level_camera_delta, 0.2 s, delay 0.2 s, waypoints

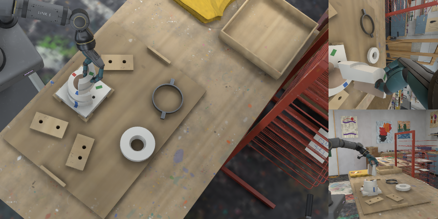R -79 1599 677, -34 78 -53, 90 10 -43, 17, tips 12 24 104, 16 55 105, 3 54 104. Base. Camera 1847, 11 94 33, 99 -12 0

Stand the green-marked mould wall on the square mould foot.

R534510527504459501485t504529487i500481492m500491496 B500500500
